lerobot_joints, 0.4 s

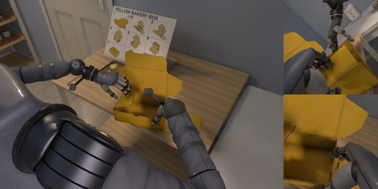R joints 27 42 -46 112 37 -55 57, 508 -104 843, -4 45 -89, 100 7 -1, 87, tips 15 -2 126, 21 98 127, 3 102 125, -12 98 121, -27 99 105. L joints 31 47 -50 102 104 -35 -65, 500 86 869, 25 -45 -86, -19 84 -50, 52, tips 15 -13 124, 21 -80 125, 4 -80 125, -12 -81 122, -28 -82 109. Torso joints 703. Base. Camera -24 -417 1500, 60 45 -66, 56 -82 -5
{"right_j1.pos": 27.1, "right_j2.pos": 42.2, "right_j3.pos": -46.4, "right_j4.pos": 111.6, "right_j5.pos": 37.1, "right_j6.pos": -54.6, "right_j7.pos": 56.9, "right_grip.pos": 90, "right_thumb_x.pos": 15.4, "right_thumb_y.pos": -2.0, "right_thumb_z.pos": 125.6, "right_index_x.pos": 21.5, "right_index_y.pos": 97.9, "right_index_z.pos": 126.7, "right_middle_x.pos": 3.3, "right_middle_y.pos": 101.8, "right_middle_z.pos": 125.0, "right_ring_x.pos": -12.1, "right_ring_y.pos": 97.7, "right_ring_z.pos": 121.4, "right_little_x.pos": -27.5, "right_little_y.pos": 98.7, "right_little_z.pos": 105.2, "left_j1.pos": 31.0, "left_j2.pos": 47.3, "left_j3.pos": -50.0, "left_j4.pos": 101.6, "left_j5.pos": 104.4, "left_j6.pos": -34.9, "left_j7.pos": -65.3, "left_grip.pos": 54, "left_thumb_x.pos": 15.1, "left_thumb_y.pos": -13.5, "left_thumb_z.pos": 124.4, "left_index_x.pos": 21.2, "left_index_y.pos": -79.8, "left_index_z.pos": 125.0, "left_middle_x.pos": 3.8, "left_middle_y.pos": -80.3, "left_middle_z.pos": 125.2, "left_ring_x.pos": -12.4, "left_ring_y.pos": -81.0, "left_ring_z.pos": 121.7, "left_little_x.pos": -27.5, "left_little_y.pos": -82.3, "left_little_z.pos": 109.0, "t1.pos": 702.8, "forward.pos": 0.0, "left.pos": 0.0, "turn_left.pos": 0.0}

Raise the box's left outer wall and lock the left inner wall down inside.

{"right_j1.pos": 27.1, "right_j2.pos": 42.2, "right_j3.pos": -46.4, "right_j4.pos": 111.6, "right_j5.pos": 37.2, "right_j6.pos": -54.6, "right_j7.pos": 56.9, "right_grip.pos": 90, "right_thumb_x.pos": 15.2, "right_thumb_y.pos": -2.4, "right_thumb_z.pos": 125.8, "right_index_x.pos": 20.6, "right_index_y.pos": 97.7, "right_index_z.pos": 126.7, "right_middle_x.pos": 4.1, "right_middle_y.pos": 100.6, "right_middle_z.pos": 125.2, "right_ring_x.pos": -12.1, "right_ring_y.pos": 97.9, "right_ring_z.pos": 121.4, "right_little_x.pos": -27.4, "right_little_y.pos": 98.8, "right_little_z.pos": 105.2, "left_j1.pos": 31.0, "left_j2.pos": 47.3, "left_j3.pos": -50.1, "left_j4.pos": 101.7, "left_j5.pos": 104.1, "left_j6.pos": -34.8, "left_j7.pos": -65.2, "left_grip.pos": 54, "left_thumb_x.pos": 15.2, "left_thumb_y.pos": -13.3, "left_thumb_z.pos": 124.4, "left_index_x.pos": 21.2, "left_index_y.pos": -79.8, "left_index_z.pos": 126.0, "left_middle_x.pos": 4.1, "left_middle_y.pos": -79.8, "left_middle_z.pos": 125.2, "left_ring_x.pos": -12.5, "left_ring_y.pos": -81.7, "left_ring_z.pos": 121.6, "left_little_x.pos": -27.5, "left_little_y.pos": -82.3, "left_little_z.pos": 109.0, "t1.pos": 702.7, "forward.pos": 0.0, "left.pos": 0.0, "turn_left.pos": 0.0}
